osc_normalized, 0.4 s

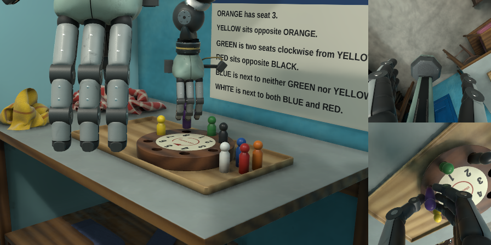R 405 -740 88, 1 0 -100, -17 99 0, 18, tips 0 -18 145, 23 14 146, 0 18 147, -23 14 146. L 484 -30 253, 0 0 -100, 0 -100 0, 126, tips 0 76 145, 23 -74 147, 0 -74 147, -23 -74 147. Camera 404 419 359, 1 -97 -25, -100 -1 1

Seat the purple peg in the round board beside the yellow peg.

[0.002, 0.006, -0.087, 0.000, 0.000, 0.000, 0.95, 0.000, 0.000, 0.000, 0.000, 0.000, 0.000, 0.000, 0.000, 0.000, 0.000, 0.000, 0.000, 0.000, 0.000, 0.000, 0.000, 0.000, 0.000, -1.00, 0.000, 0.000, 0.000, 0.000, 0.000, 0.000, 0.000, 0.000, 0.000, 0.000, 0.000, 0.000]
